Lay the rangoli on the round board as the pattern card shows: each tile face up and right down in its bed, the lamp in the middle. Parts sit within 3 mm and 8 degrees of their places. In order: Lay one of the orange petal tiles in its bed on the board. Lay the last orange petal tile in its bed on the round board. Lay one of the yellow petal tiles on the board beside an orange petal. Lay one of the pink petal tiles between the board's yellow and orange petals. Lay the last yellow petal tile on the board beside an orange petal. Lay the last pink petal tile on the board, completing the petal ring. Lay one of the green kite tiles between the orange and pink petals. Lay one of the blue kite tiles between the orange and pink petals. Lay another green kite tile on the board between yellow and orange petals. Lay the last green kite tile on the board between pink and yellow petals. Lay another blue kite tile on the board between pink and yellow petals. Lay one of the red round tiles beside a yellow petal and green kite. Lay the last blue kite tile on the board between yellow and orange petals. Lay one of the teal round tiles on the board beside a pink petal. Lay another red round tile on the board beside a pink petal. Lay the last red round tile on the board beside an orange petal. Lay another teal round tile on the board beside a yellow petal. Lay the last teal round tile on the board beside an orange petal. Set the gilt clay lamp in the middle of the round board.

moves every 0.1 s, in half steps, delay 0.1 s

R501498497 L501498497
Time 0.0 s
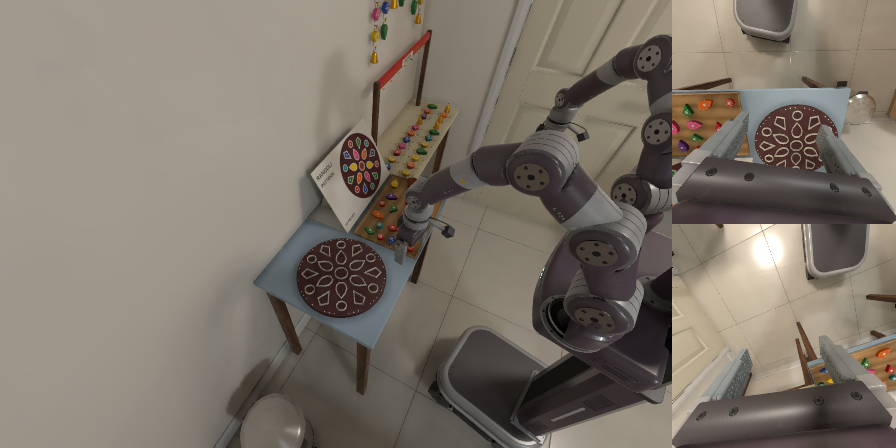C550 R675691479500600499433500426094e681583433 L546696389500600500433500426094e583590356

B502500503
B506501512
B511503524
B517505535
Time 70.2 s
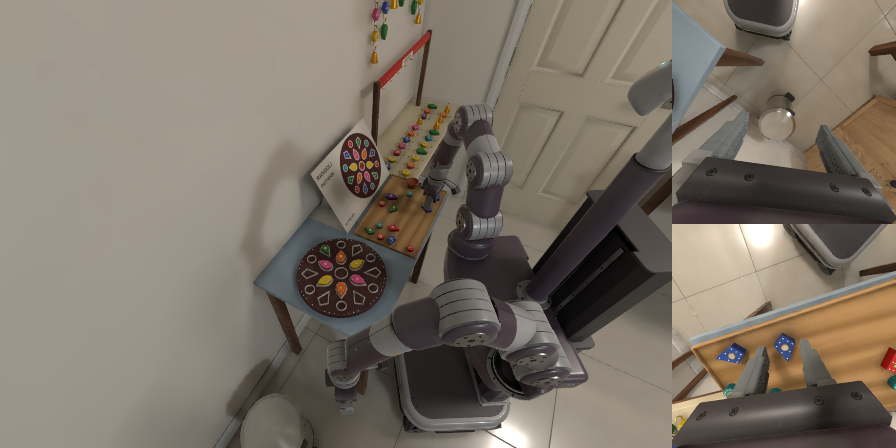C550 R589749482499600500440499420044e592629451 L496727303500600500502500400094e545621304

hold
hold
R498510499
R497520497
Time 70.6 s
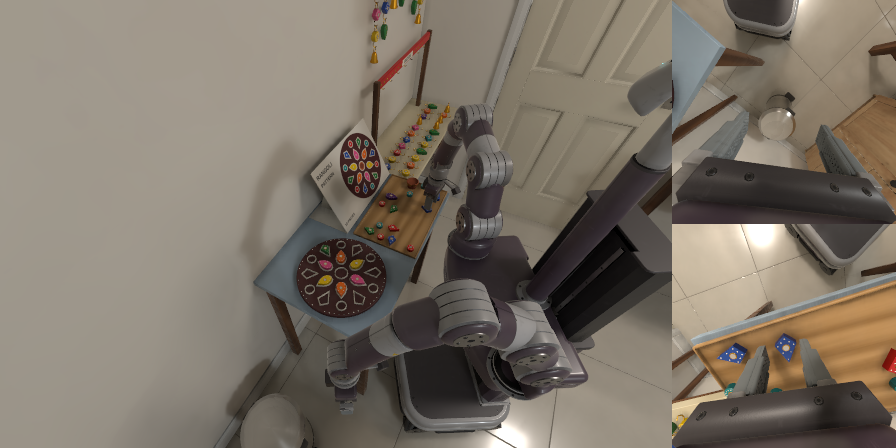C550 R589749483500600500440500420044e592630452 L496727303500600500502500400094e545621304

R498526499
R501524498
R501518498
R501508498
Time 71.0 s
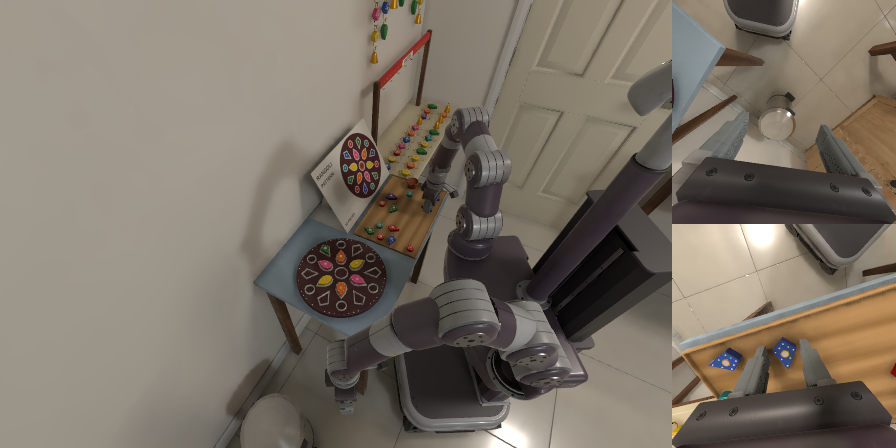C550 R589754483500600500440500420044e592633454 L496727303500600500502500400094e545621304

R501502498
hold
hold
R501498498500500500460
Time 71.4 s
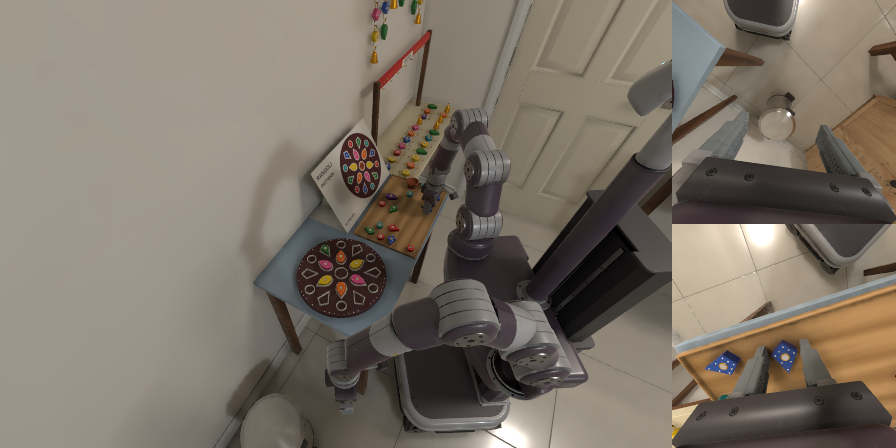C550 R589756483500600500440500420044e592634455 L496727303500600500502500400094e545621304

R501498498500500500460
R501498498500500500464
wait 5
R500498497
hold
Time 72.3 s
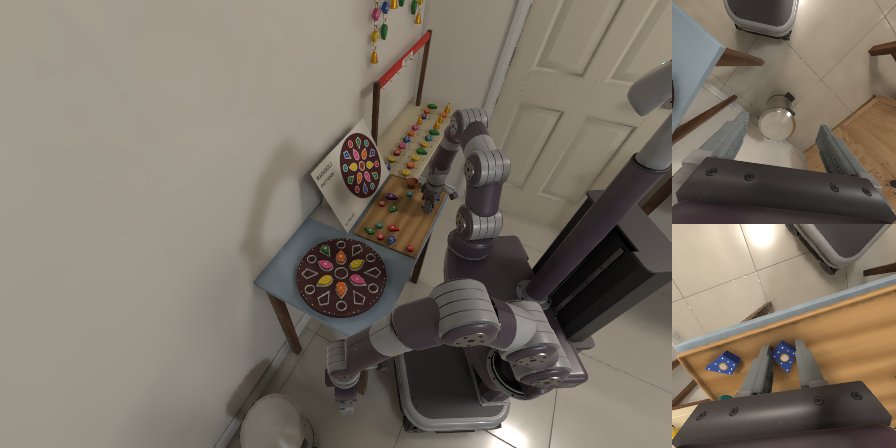C550 R589756483500600500440500420033e592634455 L496727303500600500502500400094e545621304

hold
hold
R501484498
R500468497
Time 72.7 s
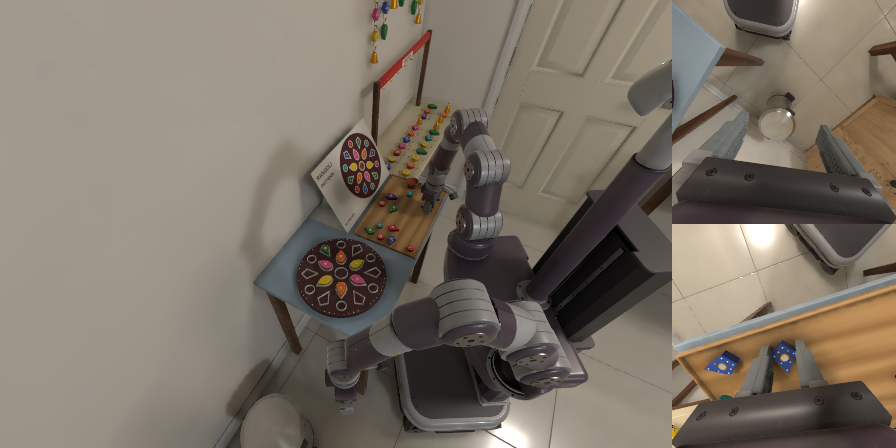C550 R589756482500600500440500420033e592634455 L496727303500600500502500400094e545621304

R495454491
R487448481500502500500
R470456464500506500500
R451472443499506502500
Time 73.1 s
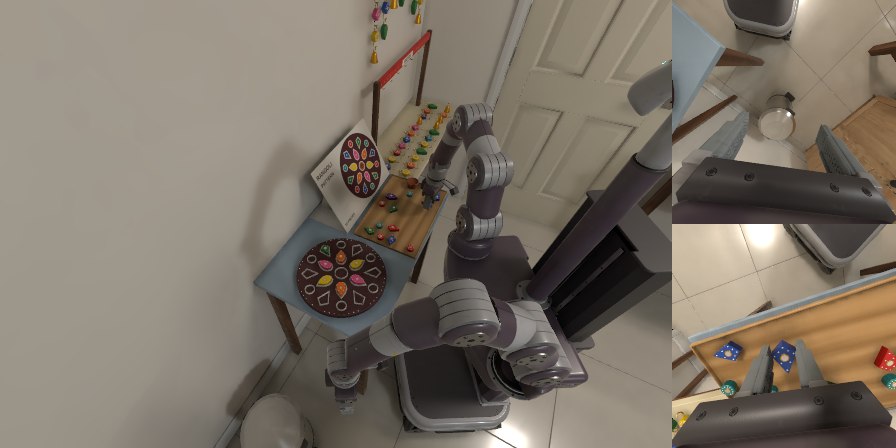C550 R586746480500600501439501421033e591628449 L496727303500600500502500400094e545621304

R434486424499508502500
R423494412499510502500
R418498408499510502500
R418500405497510503500
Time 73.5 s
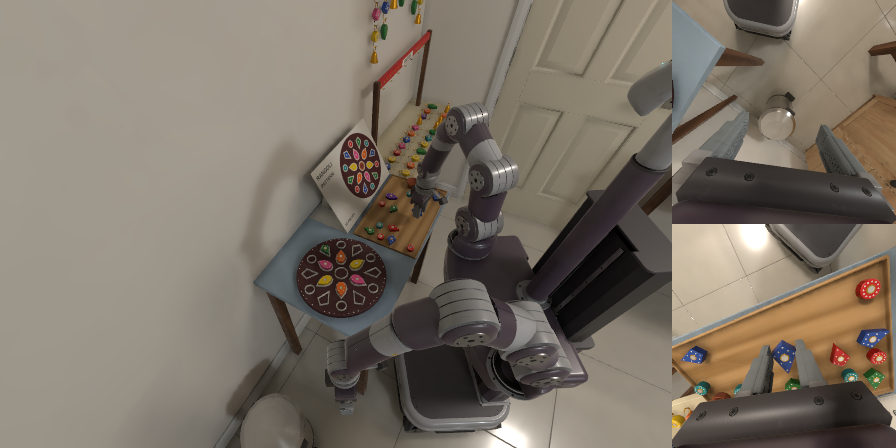C550 R572743464501600501433502425033e583622439 L496727303500600500502500400094e545621304

R419500404497512503500
R420500402497512503500
R422498400497510503500
R423498399496510505500
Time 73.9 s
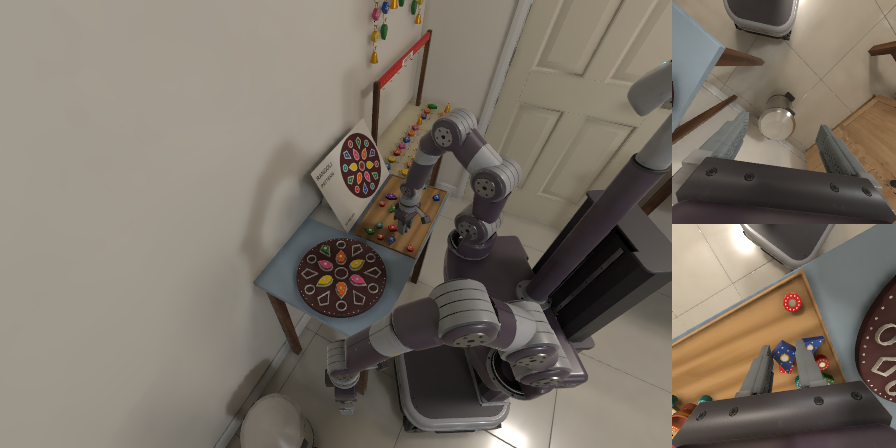C550 R555744444501600501427502431033e572620428 L496727303500600500502500400094e545621304

R424498397496512505500e461502441
R427500397496512502500e464504441
R428498396496510502500e462508439
R428498393496510502500e462508439
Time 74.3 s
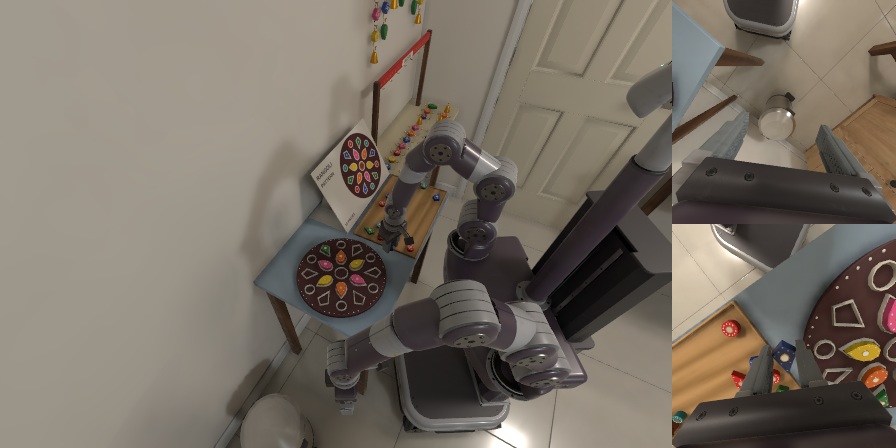C550 R539744423501600502422502438033e563621415 L496727303500600500502500400094e545621304

R431500393496510502500e466512441 Le500498500
R432500394496512502500e465516442
R432500391496512502500
R434504395496510502500
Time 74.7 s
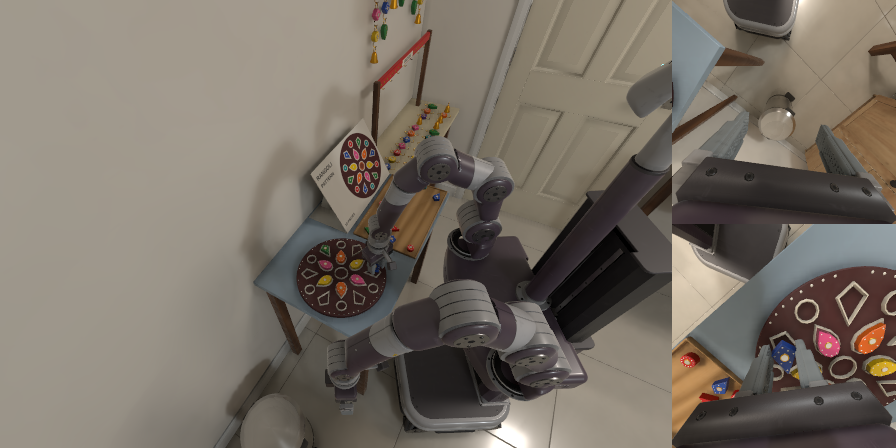C550 R524743400501600501417502444033e555623402 L496727303500600500502500400094e545621304

R440512403496510502500
R448516415496508502500
R464516441497506503500
R478512464499504502500
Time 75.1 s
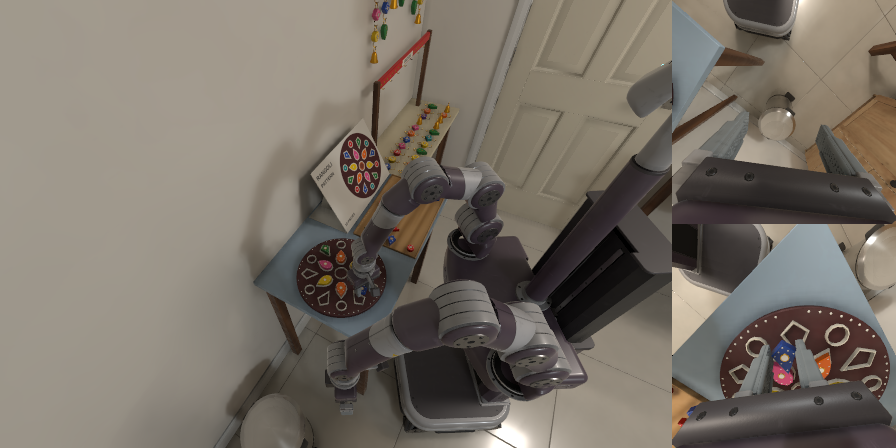C550 R512746381501600501414501450033e547628390 L496727303500600500502500400094e545621304

R491506482
hold
hold
hold
